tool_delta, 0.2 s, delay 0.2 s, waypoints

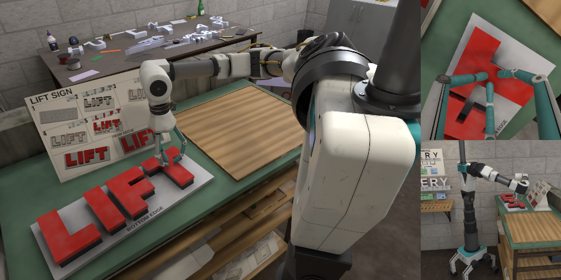R -161 630 714, 0 100 1, 67 0 -74, 18, tips 0 -13 199, 18 11 199, -12 4 198. Base. Camera 1549, -2 60 80, 100 3 0

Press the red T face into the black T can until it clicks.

R500500496499500499508t500488500i498497500m492507501 B500500500
